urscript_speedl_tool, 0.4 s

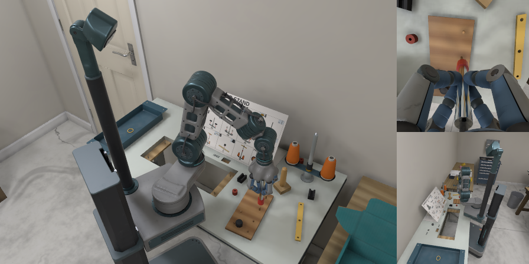R 182 1053 874, 1 100 0, 33 0 -94, 11, tips 0 -15 156, 15 0 156, 0 15 156, -15 0 156. Base. Camera 1206, -4 65 76, 100 7 0

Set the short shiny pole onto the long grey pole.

speedl(in_tool([0.012, 0.060, -0.125, 0.00, 0.00, -1.50]), a=5)
rq_move(255)
set_thumb([0.000, 0.006, -0.007])
set_index([-0.012, 0.000, -0.011])
set_middle([0.000, -0.009, -0.013])
set_ring([0.010, 0.000, -0.013])
set_base([0.000, 0.000, 0.000])
